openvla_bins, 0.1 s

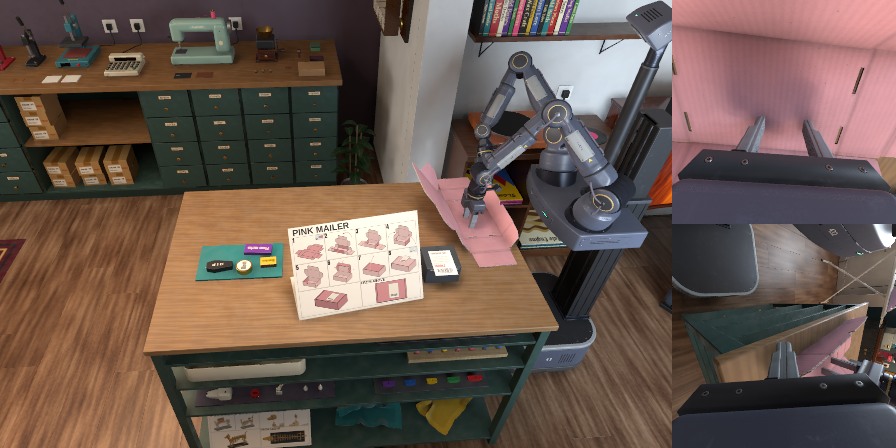R 651 -174 2057, 8 99 -7, 9 -8 -99, 0. L 524 -16 1900, -2 75 66, 14 65 -74, 54. Base. Camera 1249, 1 -75 -66

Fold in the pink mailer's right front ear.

116 129 124 128 128 128 0 128 128 128 128 128 128 125 128 128 128
